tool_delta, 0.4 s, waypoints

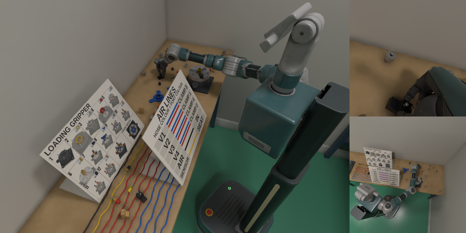R -83 853 1156, -1 100 0, -61 -1 79, 6, tips 15 31 124, 15 61 125, 7 44 68, -10 40 61, -21 40 55. Base. Camera 884, 0 73 68, 100 0 0

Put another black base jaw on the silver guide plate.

R501500489500500500494t501511497i502488496m500500496r500501496l500501497 B500500500
